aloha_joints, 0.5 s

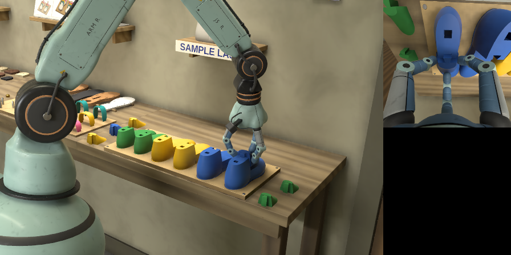R joints 35 19 111 18 36 -111, 384 -259 78, 14 0 -99, 47 88 7, 39, tips 0 -30 146, 26 15 146, -19 11 143. Torso joints 205. Base. Camera -596 -747 552, 77 53 -35, 57 -82 3
[0.615, 0.339, 1.937, 0.315, 0.625, -1.929, 0.27, 0.000, -0.030, 0.146, 0.026, 0.015, 0.146, -0.019, 0.011, 0.143, 0.205, 0.000, 0.000, 0.000]

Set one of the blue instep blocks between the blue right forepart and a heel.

[0.613, 0.358, 1.952, 0.336, 0.583, -1.943, 0.17, 0.000, -0.023, 0.144, 0.021, 0.007, 0.143, -0.018, 0.011, 0.143, 0.205, 0.000, 0.000, 0.000]
